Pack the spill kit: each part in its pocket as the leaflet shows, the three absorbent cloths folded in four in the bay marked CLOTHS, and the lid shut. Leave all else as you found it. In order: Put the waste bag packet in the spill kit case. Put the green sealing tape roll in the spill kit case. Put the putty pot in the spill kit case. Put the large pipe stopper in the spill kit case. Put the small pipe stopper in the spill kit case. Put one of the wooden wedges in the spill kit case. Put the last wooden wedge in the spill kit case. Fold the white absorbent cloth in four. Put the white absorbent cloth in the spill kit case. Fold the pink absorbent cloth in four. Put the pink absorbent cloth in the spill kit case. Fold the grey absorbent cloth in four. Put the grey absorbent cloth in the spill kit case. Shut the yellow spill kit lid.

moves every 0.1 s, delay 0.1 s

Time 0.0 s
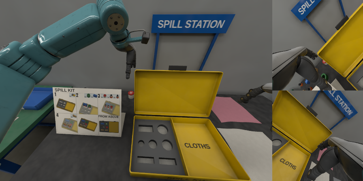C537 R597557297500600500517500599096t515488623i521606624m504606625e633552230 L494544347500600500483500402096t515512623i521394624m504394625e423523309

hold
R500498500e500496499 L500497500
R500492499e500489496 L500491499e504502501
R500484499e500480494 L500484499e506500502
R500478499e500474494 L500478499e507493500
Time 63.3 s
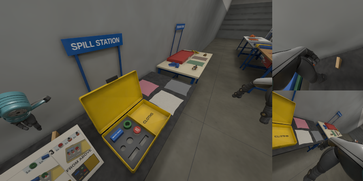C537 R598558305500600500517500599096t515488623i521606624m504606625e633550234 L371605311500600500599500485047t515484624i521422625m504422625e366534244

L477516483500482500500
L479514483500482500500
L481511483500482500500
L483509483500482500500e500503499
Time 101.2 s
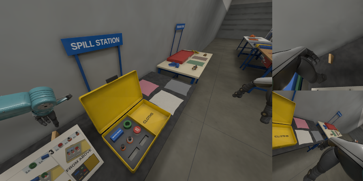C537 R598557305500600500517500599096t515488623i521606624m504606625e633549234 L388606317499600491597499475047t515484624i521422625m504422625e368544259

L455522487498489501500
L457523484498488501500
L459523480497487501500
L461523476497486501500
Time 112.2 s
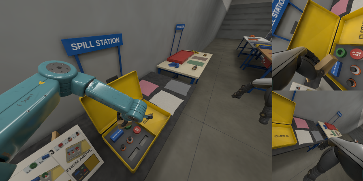C537 R598558305500600500517500599096t515488623i521606624m504606625e633549234 L481616323474595486546500411018t515470624i521437625m505436625e440537315

L518531467500483499500
L516533469500484500500
L514538472500485500500
L511542478500488500500
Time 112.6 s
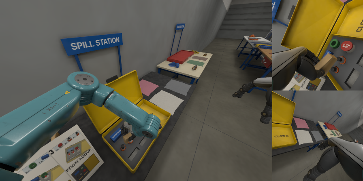C537 R598557305500600500517500599096t515488623i521606624m504606625e633550234 L489628310478596481566500425018t517470624i521437625m503437625e455548314

L509545484500491499500
L505541490500495499500e507534489
L502533495t501481494i500514495m501505498e500533489
L501522498500500500500e498523492
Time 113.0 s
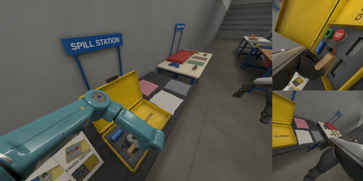C537 R598558305500600500517500599096t515488623i521606624m504606625e633550234 L493646302481596478576500435018t517470624i521437625m503437625e461564309

L500513500
L500506500
hold
hold
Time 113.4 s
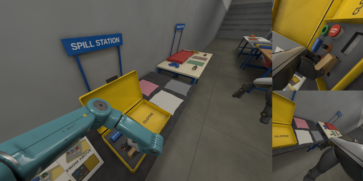C537 R598558305500600500517500599096t515488623i521606624m504606625e633550234 L493653302481595477576500436018t516470624i522437625m504437625e461571307

hold
L501500500
L502502498500501500500
L502504497500502500500e499508497
L501505498e497510496
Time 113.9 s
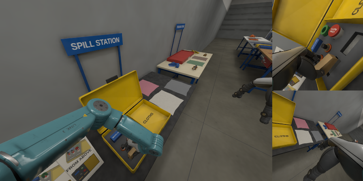C537 R598558305500600500517500599096t515488623i521606624m504606625e633550234 L494654301481596478576500435018t516470624i522437625m504437625e462571306

L500506499e497509496
L500506500
L500506500
L500505500
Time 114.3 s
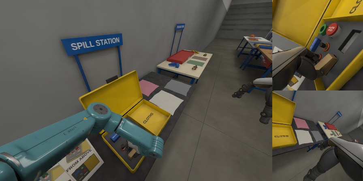C537 R598558305500600500517500599096t515488623i521606624m504606625e633550234 L494656301480596478575500434018t516470624i522437625m504437625e461575305

L500505500e499507497
L500506500e498508497
L500506500
L500506500t500481495m500506498
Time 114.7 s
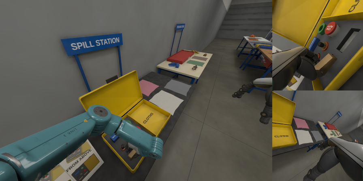C537 R598558305500600500517500599096t515488623i521606624m504606625e633550234 L494658301480596478575500434018t516470624i522437625m504437625e461577304

L500506500
L500505500e498507496
L500505500
L500506500
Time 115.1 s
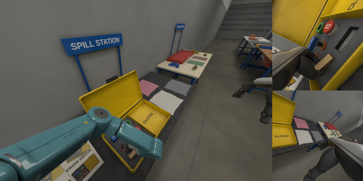C537 R598558305500600500517500599096t515488623i521606624m504606625e633550234 L494661301480596478575500434019t515471625i522437625m504437625e461579303

L500505500
L500500500
hold
hold
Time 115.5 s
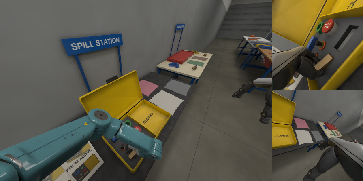C537 R598558305500600500517500599096t515488623i521606624m504606625e633550234 L494662301480596478575500434018t515471625i522437625m503437625e461581302

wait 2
Lt502480494
Lt502483495i499511497
Lt501493498i500505499m500502499
Lt500501500i500499500m500499500
Lt500501500m500499500
Lt500501500i500498500m500498500
Lt500502500i500498500m500498500
Lt500504500i500496500m500496500
Lt500506500i500494500m500494500
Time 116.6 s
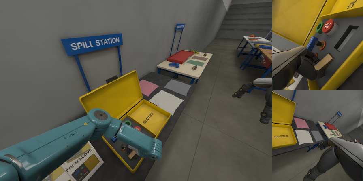C537 R598558305500600500517500599096t515488623i521606624m504606625e633550234 L494662301481596478575500434024t515473625i522434625m503434626e460581302

Lt500504500
Lm501498500
hold
hold
L500494500t500503500i499497500m500497500
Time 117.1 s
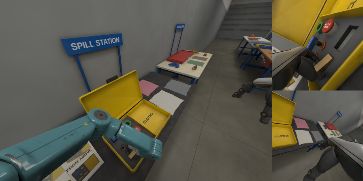C537 R598558305500600500517500599096t515488623i521606624m504606625e633550234 L494662301481596478575500434034t515478625i522429626m504429626e461581302

L500487500t500507500i499493500m500493500
L500476500
L497467502
L491460507501499499500
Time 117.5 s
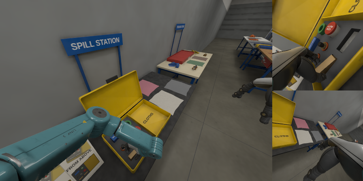C537 R598558305500600500517500599096t515488623i521606624m504606625e633550234 L494657301481596478575500434045t515483625i521423626m504423626e459578304

L483458512502499498500e478467519
L473463518503499497500e473461519
L467469523504498497500e465464515
L464473526505498496500e462463511
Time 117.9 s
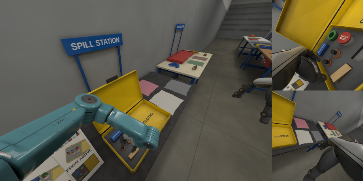C537 R598558305500600500517500599096t515488623i521606624m504606625e633550234 L487640306484597481576500435048t515485625i521422626m504422626e450565311

L462474526505498496500e459463507
L461474524504497497500e456468502
L462472521504497497500
L462470518505497497500
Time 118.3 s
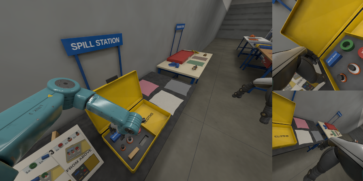C537 R598558305500600500517500599096t515488623i521606624m504606625e633550234 L472628317490599488578500438048t515485625i521422626m504422626e432550314

L462468514504496497500
L462466509504495498500
L463464505503494498500
L464464502503493498500e460478478
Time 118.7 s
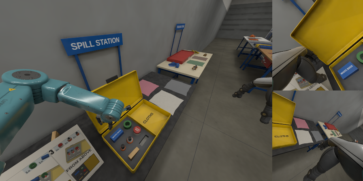C537 R598558305500600500517500599096t515488623i521606624m504606625e633550234 L456614323496600494582500442048t515485625i521422626m504422626e411540309

Re500497499 L463464499503493499500e463479475
L460467498502492500500
L457473499501490499500
L453481501501488499500
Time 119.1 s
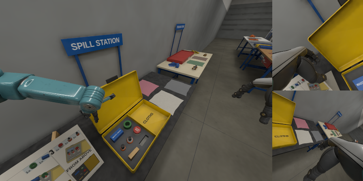C537 R598558305500600500517500599096t515488623i521606624m504606625e633549234 L439599324499600498587500451048t515485625i521422626m504422626e394533298

L451489502501486500500
L450497504501484501500
L450504505501484501500
L449510506500484500500
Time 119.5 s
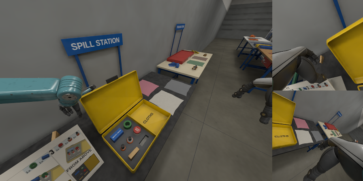C537 R598558305500600500517500599096t515488623i521606624m504606625e634549234 L419594325500600500595499470048t515485625i521422626m504422626e380535284

L449513506500484500500
L450514506500484501500
L451514506501484501500
L453517506501485501500
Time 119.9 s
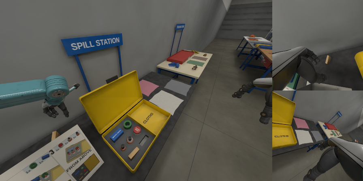C537 R598558305500600500517500599096t515488623i521606624m504606625e634549234 L397599327501600499600499493048t515485625i521422626m504422626e373539273

L454521506500485501500
L456526506500487501500
L460531505501488500500
L464535505501490500500
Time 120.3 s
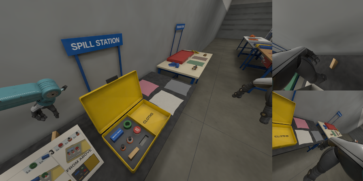C537 R598558305500600500517500599096t515488623i521606624m504606625e634549234 L377608329500600499599500515048t515485625i521422626m504422626e372542270

L468539505501491501500e505503511
L472543504500493501500e509504518
L475544504500494500500
L478546504501495500500
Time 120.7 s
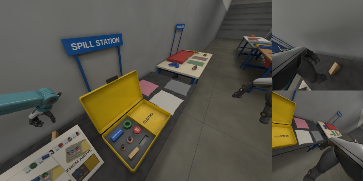C537 R598558305500600500517500599096t515488623i521606624m504606625e634549234 L363624331500600499596500528048t515485625i521422626m504422626e374544275

L480545504501496501500
L483539503501497501500
L487531502501497500500
L491521501
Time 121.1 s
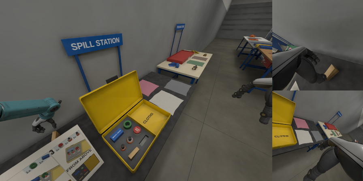C537 R598558305500600500517500599096t515488623i521606624m504606625e634549233 L354643332500600499594500535048t515485625i521422626m504422626e380551283

L495512501
L498506500
hold
hold
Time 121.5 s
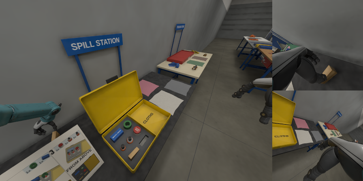C537 R598558305500600500517500599096t515488623i521606624m504606625e634549233 L351649333500600500593500536048t515485625i521422626m504422626e382556286

hold
L500502500500499500500
L500506500
L500513501
